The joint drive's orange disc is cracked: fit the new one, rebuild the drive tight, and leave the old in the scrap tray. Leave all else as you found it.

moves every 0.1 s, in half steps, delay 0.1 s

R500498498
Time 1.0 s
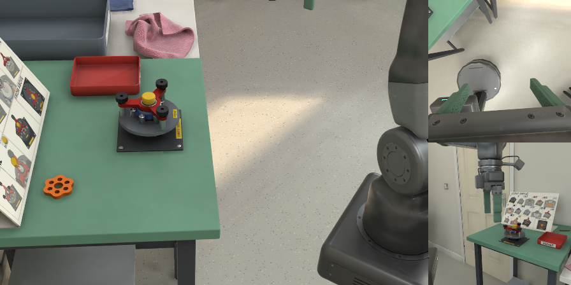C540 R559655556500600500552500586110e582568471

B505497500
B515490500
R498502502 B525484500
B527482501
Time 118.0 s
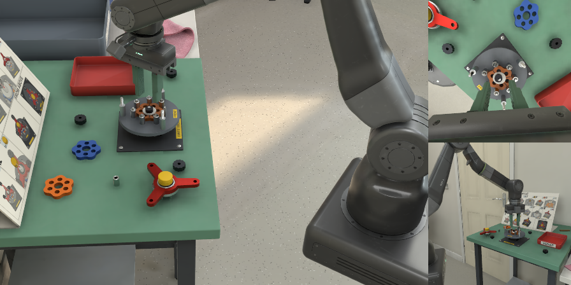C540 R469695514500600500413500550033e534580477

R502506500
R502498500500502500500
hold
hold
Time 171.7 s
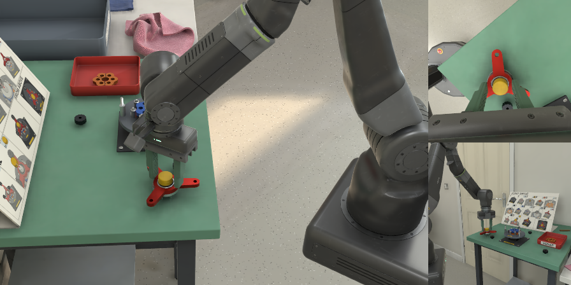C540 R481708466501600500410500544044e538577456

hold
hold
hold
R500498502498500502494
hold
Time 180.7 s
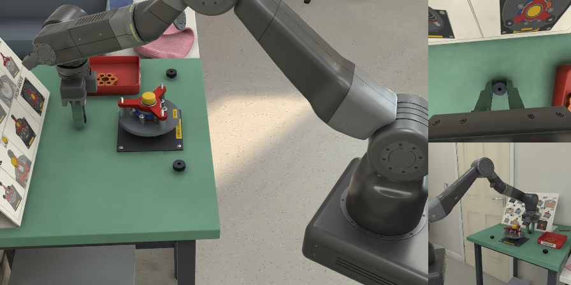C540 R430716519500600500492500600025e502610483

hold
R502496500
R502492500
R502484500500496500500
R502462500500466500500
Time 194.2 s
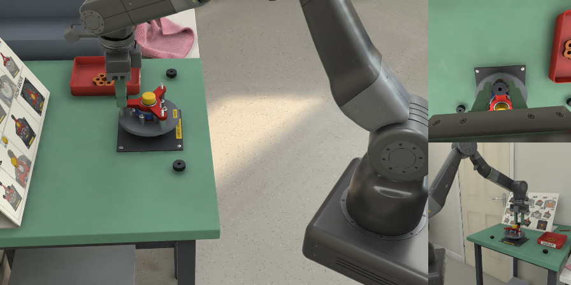C540 R455695513500600500468500595031e525586477

R502498500500384500500
R502498500500384500500
R502498500500386500500
R502498500500386500500
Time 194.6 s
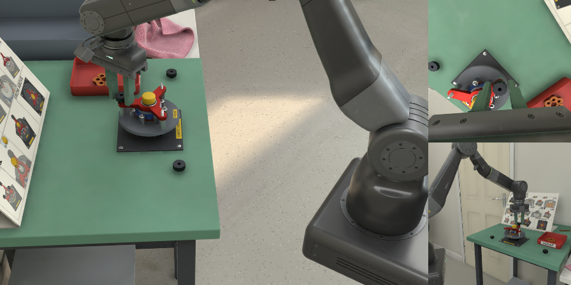C540 R455695513500600500410500545031e525586477

R502500500500386500500
R502500500500384500500
R502498500500384500489
R502498500500386502500
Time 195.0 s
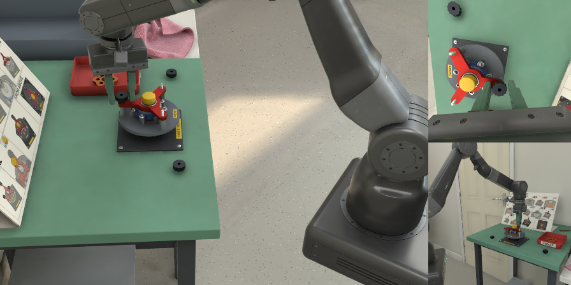C540 R455695513500600500409500459031e524587477

R502498500500402502500
R504498501500484500500
R502498500500570500500
R502498500500608500500
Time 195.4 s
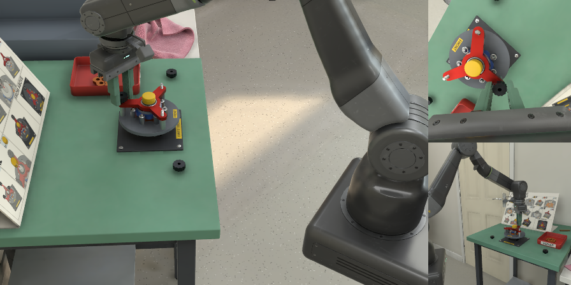C540 R455695513500600500422500437025e525586477

R502498500500614500500
R502498500500614500500
R502498500500616500500
R502498500500616500500
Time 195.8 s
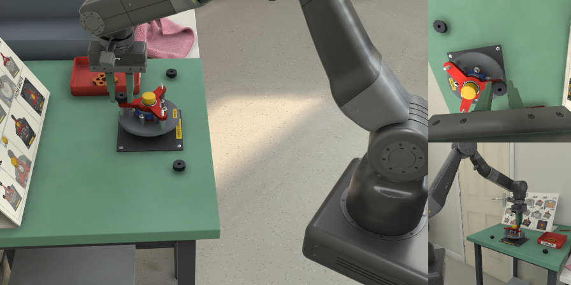C540 R455695513500600500400500509025e525586477

R504498499500616500500
R504498499500616500500
R504498499500614500500
R504498499500614500500
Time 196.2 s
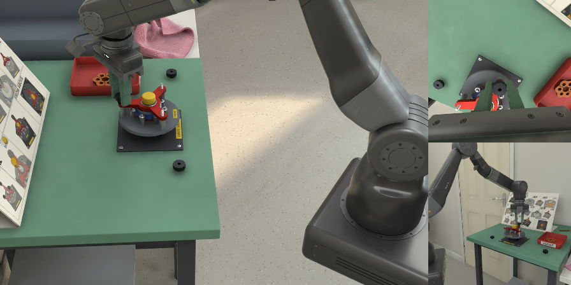C540 R455695513500600500445500583025e525586477

R504498499500616500500
R504498499500616500500
R504498499500614500500
R504498499500614500500
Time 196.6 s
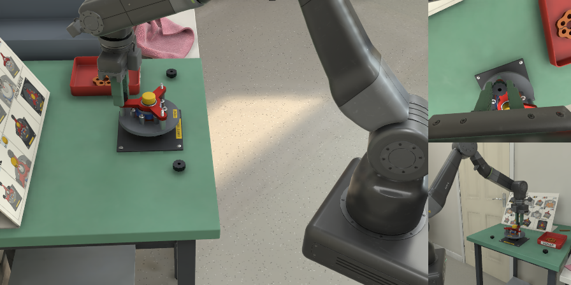C540 R455695513500600500539500592025e524587478

R504498497500616500500
R504498497500616500500
R504498497500614500500
R504498497500614500500
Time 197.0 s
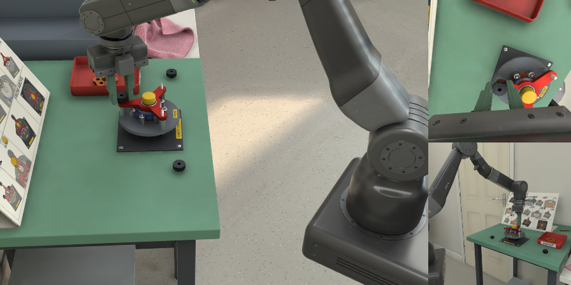C540 R455695513500600500593500538025e524587478

R504498497500616500500
R504498497500616500500
R504498497500616500500
R502498498500616500500
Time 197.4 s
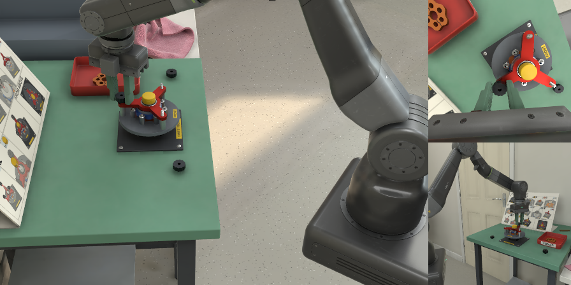C540 R455695513500600500588500452025e525586478

R502498498500614500510
R502498498500614500507
R502498498500600500500
R502498498500518500500
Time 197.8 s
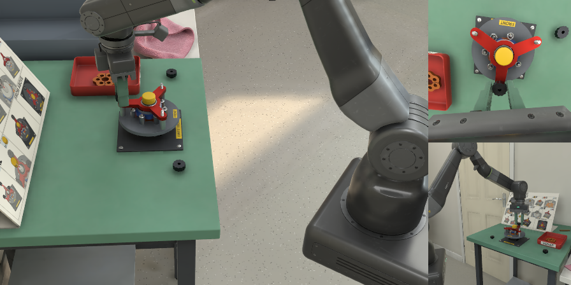C540 R455695513500600500520500402035e525586478

R502500500500430500500
R502500502500390500500
R502498500500384500500
R502498500500386500500
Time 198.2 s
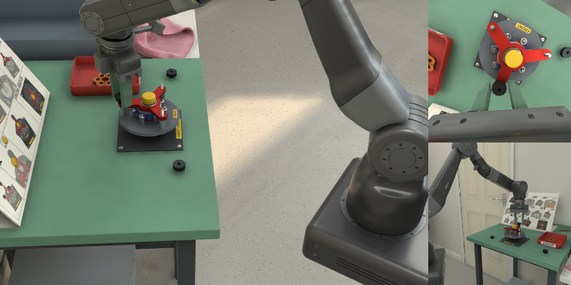C540 R455696513500600500573500431032e524587477

R502498500500384500500
R502498500500384500500
R502498500500386500500
R502498500500386500500
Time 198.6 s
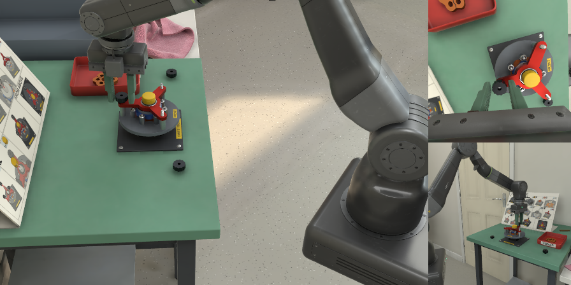C540 R455695512500600500599500513032e525586477

R502498500500384500500
R502498500500384500500
R502500502500386500500
R502500502500386500500
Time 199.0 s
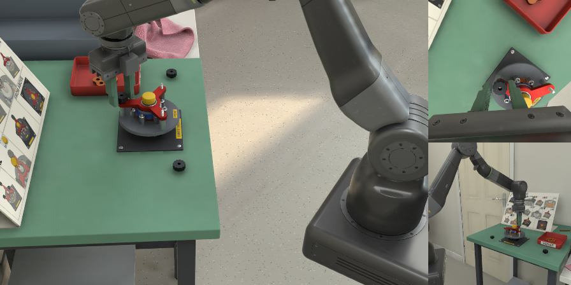C540 R455695513500600500553500585032e525586477

R502498500500384500500
R502498500500384500500
R502498500500386500500
R504498499500386500500
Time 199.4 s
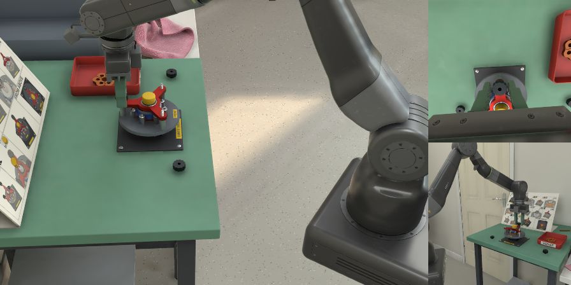C540 R455696513500600500468500595032e525586478

R504498499500384500500
R502498500500384500500
R500500500500386500500
R502500500500386500500
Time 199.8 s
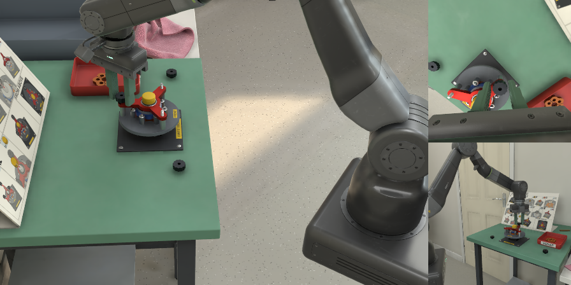C540 R455695513500600500410500545032e525586478

R502498500500384502500
R502498500500384502500
R502498500500386500500
R502498500500386500500
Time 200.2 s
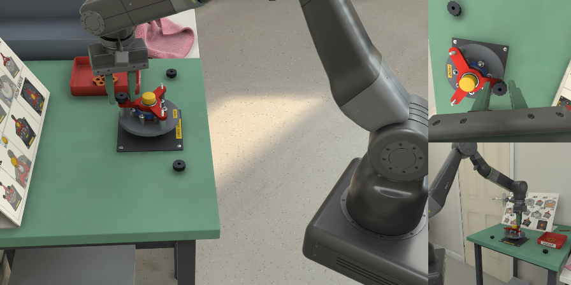C540 R455696513500600500409500459032e525586478

R502498500500394500489
R502498500500434502500
R502498500500478502500
hold
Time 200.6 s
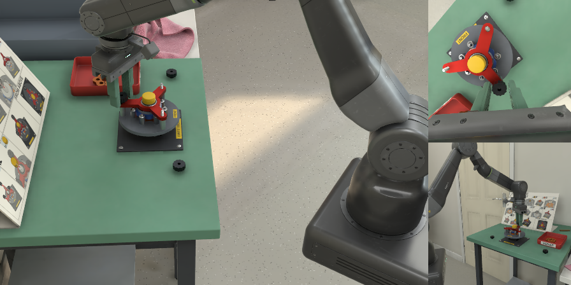C540 R455695513500600500450500413030e525586478

R502498500500500500500
hold
R502498500500500500494
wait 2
R502498500500550500500
R502498500500598500500
R502498500500612500500
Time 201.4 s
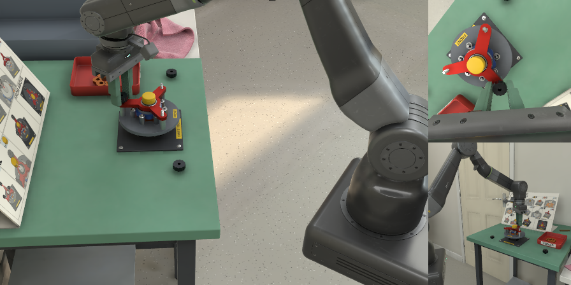C540 R455695513500600500429500429025e525586477

R502498500500614500500
R502498500500616500500
R502498500500616500500
R504498499500616500500
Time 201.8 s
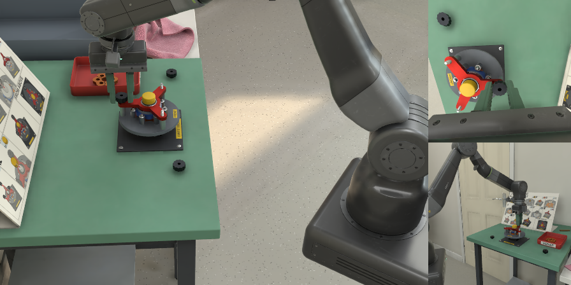C540 R455696513500600500400500510025e525586477

R504498499500614500500
R504498499500614500500
R504498499500616500500
R504498499500616500500
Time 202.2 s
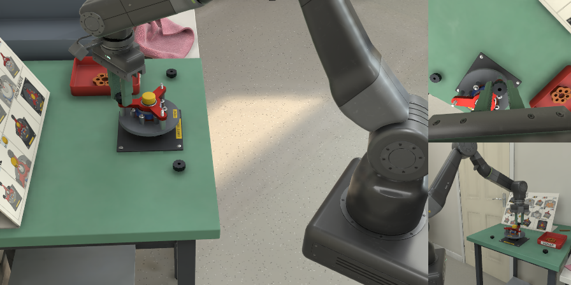C540 R455696513500600500444500583025e525586477

R504498499500616500500
R504498499500614500500
R504498499500614500500
R504498499500616500500
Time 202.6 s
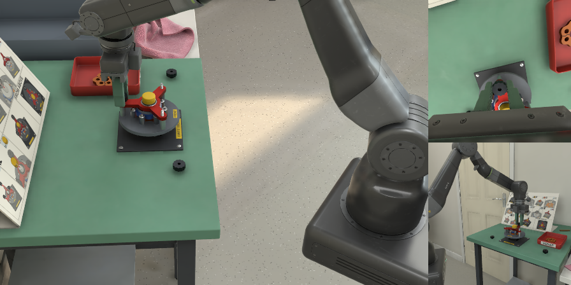C540 R455696513500600500529500596025e524587478

R504498499500616500500
R504498497500614500500
R504498497500614500500
R504500497500616500500
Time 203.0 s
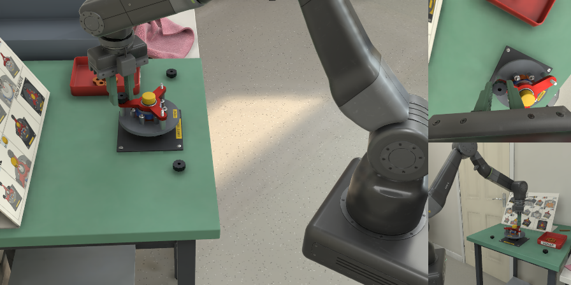C540 R455696513500600500588500548025e524587478

R504500497500616500500
R504500497500616500500
R504500497500616500500
R504500497500614500500
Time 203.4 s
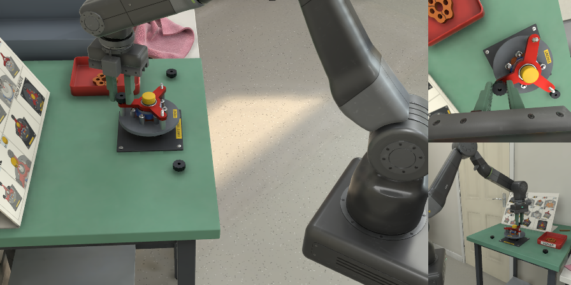C540 R455696513500600500593500462025e524587478

R502500498500614500510
R502500498500616500506
R502500498500600500500
R502500500500516500500
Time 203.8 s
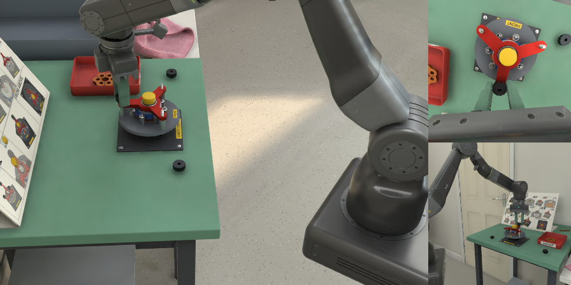C540 R455696513500600500520500402034e524587478

R502498500500430500500
R502498500500392502500
R502498500500384502500
R504498499500384500500
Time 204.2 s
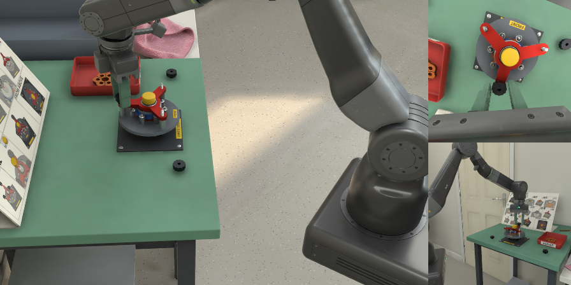C540 R455696512500600500556500417031e524587478

R502498500500384500500
R502498500500386500500
R502498500500386500500
R502498500500384500500
